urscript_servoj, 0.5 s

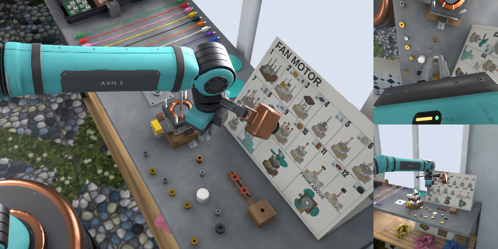R joints 1 5 97 0 78 48, 709 -13 152, 0 -1 -100, 75 66 0, 15. Camera 542 -517 926, 13 57 -81, 97 -23 0
servoj([0.0174, 0.0913, 1.6883, -0.0059, 1.3576, 0.8357])
rq_move(221)

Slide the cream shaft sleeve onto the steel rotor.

servoj([-0.1569, 0.0504, 1.6238, 0.0000, 1.4659, 1.0089])
rq_move(255)
